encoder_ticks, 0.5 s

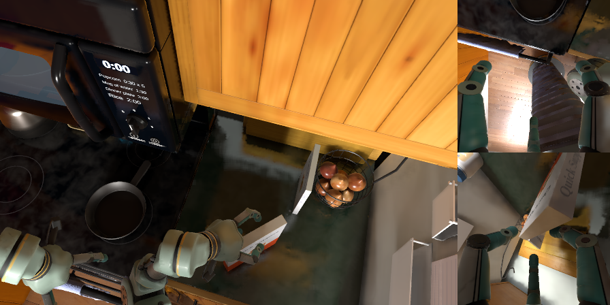R joints 54 -10 26 136 -32 -140 -45, 338 -459 254, 0 -71 -70, 100 -2 2, 60, tips 0 -38 147, 33 19 147, -33 19 147. L joints 102 6 -82 91 -120 123 -46, 451 -43 256, 0 0 -100, 0 -100 0, 142, tips 0 82 147, 71 -41 147, -71 -41 147. Torso joints 453. Camera 186 -301 1089, 39 -23 -89, -48 -88 1
2666,1933,2347,3597,1685,460,1536,60,0,-38,147,33,19,147,-33,19,147,3213,2121,1113,3079,682,3444,1519,142,0,82,147,71,-41,147,-71,-41,147,453

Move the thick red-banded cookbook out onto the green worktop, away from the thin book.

2758,1938,2298,3572,1629,414,1506,61,0,-38,147,33,19,147,-33,19,147,3213,2121,1113,3080,682,3444,1520,142,0,82,147,71,-41,147,-71,-41,147,453
